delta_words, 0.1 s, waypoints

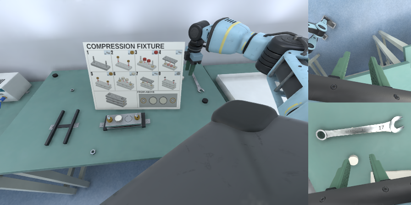R 202 399 578, 1 100 0, 19 0 -98, 41. L -430 302 -104, 0 100 1, -89 0 45, 41. Base. Head -34 50. Camera 472, 0 76 65, 100 0 0

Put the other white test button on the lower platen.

R left 28 down 22 away 16 tipaway 1 cw 6 L near 1 ccw 1 B500500500 E501500
